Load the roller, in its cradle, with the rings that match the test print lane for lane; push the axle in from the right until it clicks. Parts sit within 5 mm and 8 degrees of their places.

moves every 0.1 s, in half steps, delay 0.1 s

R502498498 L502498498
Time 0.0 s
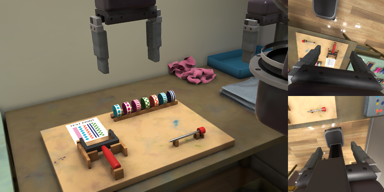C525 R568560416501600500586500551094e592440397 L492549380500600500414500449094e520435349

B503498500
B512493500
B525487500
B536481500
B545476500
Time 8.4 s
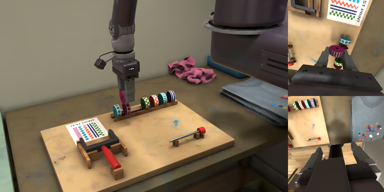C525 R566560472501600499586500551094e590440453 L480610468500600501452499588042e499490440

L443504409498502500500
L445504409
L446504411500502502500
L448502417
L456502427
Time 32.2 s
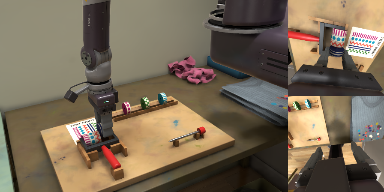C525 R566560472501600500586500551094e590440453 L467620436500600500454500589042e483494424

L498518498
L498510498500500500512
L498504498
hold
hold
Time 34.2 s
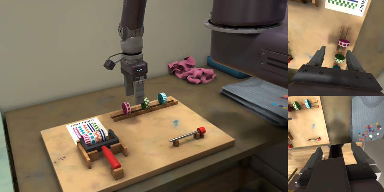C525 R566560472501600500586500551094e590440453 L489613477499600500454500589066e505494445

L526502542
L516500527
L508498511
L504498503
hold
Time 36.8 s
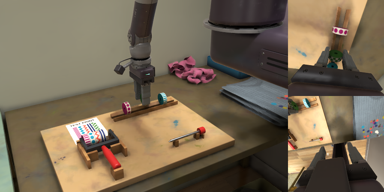C525 R565565470498600493591505541072e588443456 L494618486500600500454499589042e511503449

R488544474478534509500 L461458425
R487542476481534507500 L449482407
R487542476481534507500 L446496401
R487542476480532509500 L446504399
R489542478478532509500 L446506399
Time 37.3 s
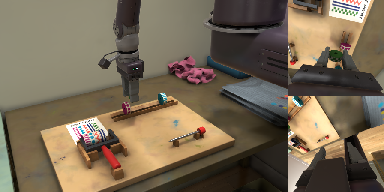C525 R562577464488596476599514509072e584455463 L484609467500600501454500589042e501489441

R489542480479534507500 L448504401
R489544480481534507500 L449504406
R489544478481534507500 L456504417
R489542478481534507500 L464502432
R489542480480534509500 L477502452
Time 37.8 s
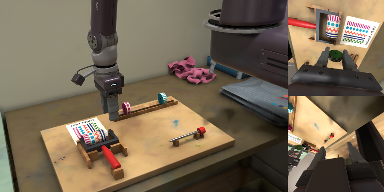C525 R558589458474590464595518475072e584469469 L470611443500600500454500589042e487487427

R489542482478532509500 L486500472
R489542482479532507500 L494498487
R490542482481534507500 L499498496
R490542482481534507500
R489542480481534507500
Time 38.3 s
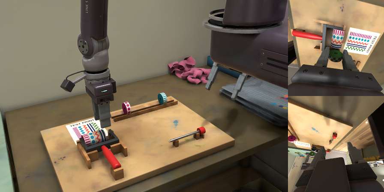C525 R555601453457580459581515444072e584486473 L466611435500600500454500589042e484487422

R489540482481534507500
R490540482478534509500
R490542482478534509500
R490540482481532507500
R492532487485526506500
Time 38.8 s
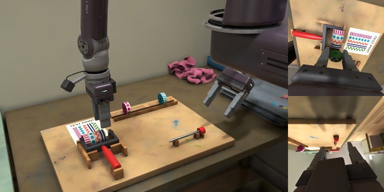C525 R551613448439569461559506419072e585504474 L466611435500600500454500589042e484487422

R496522489489520504500
R499512494
hold
R502498500500500500500
hold
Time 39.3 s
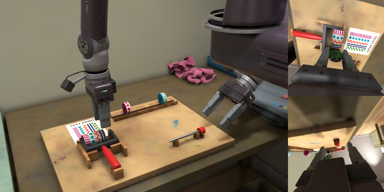C525 R550619446432564465546500411072e585513473 L466611435500600500454500589042e484487422

hold
L502502498
L502508498500498500500
L502512498
L502514498
L500516498
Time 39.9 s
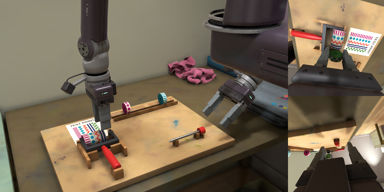C525 R550619446432564465546500411072e585512473 L466613435500600500453500588042e483488422

L500516498
L500518498
L502520498
L502516500
L502514500
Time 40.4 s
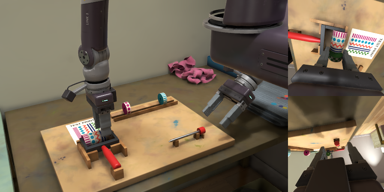C525 R550619446432564465546500411072e585512473 L466619435500600500453500588042e483494423

hold
hold
hold
hold
L502506498500500500509
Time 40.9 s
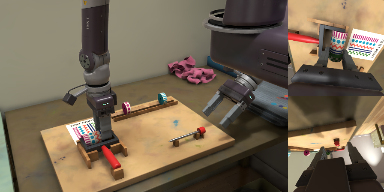C525 R550619446432564465546500411072e585512473 L466621435500600500453500588042e482495423

L502514498
L502516500
L502514498500500500511
hold
R500500498
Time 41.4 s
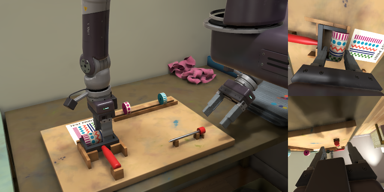C525 R550619446432564465546500411072e585512473 L466624435501600499453501588054e482499423

R495504493 L502486500
R489510490500500500497 L502470498
R482518485 L497446495
R474524482500500500497 L489434490500502500512
R474522482 L471450479
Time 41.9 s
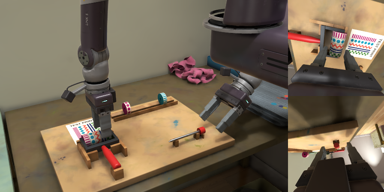C525 R546622444432565465546500411066e583515470 L465616435500600500453500588054e482493422

R480518487500500502497 L454476469
R487512490 L457490473500500500500
R493508493500500500497 L474496482
L489498490
R502500500500500500497
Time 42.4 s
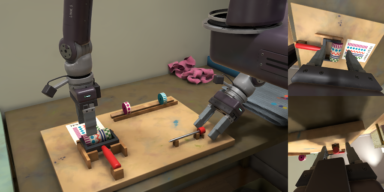C525 R542626441432564464546500411060e578520466 L456612429501600500454500589066e479488416

hold
R502498498500500500497
L502498500
R502498498500500500497
R502498500
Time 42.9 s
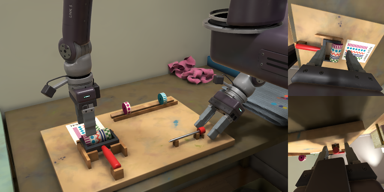C525 R542626441432564464546500411051e578520465 L456612429500600500454500589066e478488416

R502498500500500500497
hold
R502498498500500502496
R504498501
R504498503
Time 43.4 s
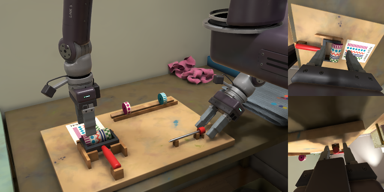C525 R542626441432564464546500411044e578520466 L456612429500600500454500589066e478488416

R503498505
hold
hold
R502498498502500500460
R502498498502500500460
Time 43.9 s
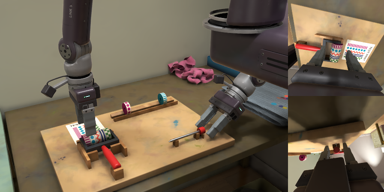C525 R542626442432564464546500411044e579520466 L456612429500600500454500589066e478488416

R502498498500500500463
hold
L502498498500500500467
R502490500 L495498495
R500478500 L485498490
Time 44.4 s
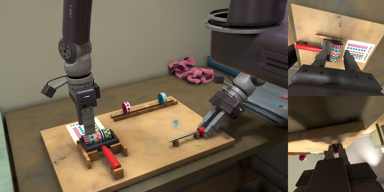C525 R542626441432564464546500411019e579520466 L456612429500600500454500589037e478488416

R481472507 L468500481
R455474518 L453504473
R429486530 L457518475
R409498539 L470536483
R403506542 L487544492
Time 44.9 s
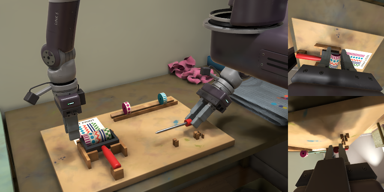C525 R530621446432564464547500411019e574515465 L446615424501600500454500589033e474493411

R404506544500500500500 L498542498
R414506532 L504536501
R428506511 L508528501
R450504499 L506518501
R469502491 L506510499
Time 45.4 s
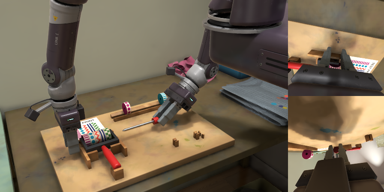C525 R507624454433565464547500412019e566520464 L446625423501600500454501589033e473503411

R485500492 L504504501
hold
hold
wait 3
R504496499 L504496499
hold
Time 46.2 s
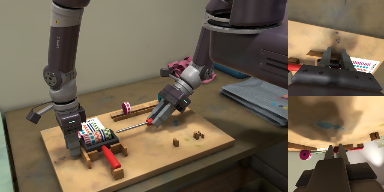C525 R503624453432565465546500411019e564522462 L446627424500600500454500589033e473505411

hold
hold
R500498500
R496498497
R491498495
R487498492 L502498498
